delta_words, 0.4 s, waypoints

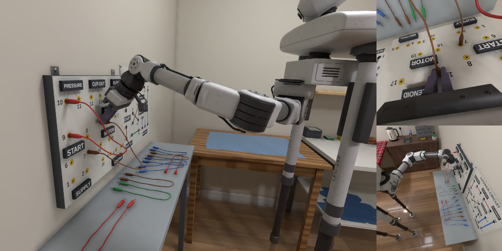R -276 170 693, -59 80 8, -14 0 -99, 11. Base. Camera 1247, 1 24 97, 100 -6 0

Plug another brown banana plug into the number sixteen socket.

R right 2 up 2 near 1 tipaway 0 open 18 B500500500
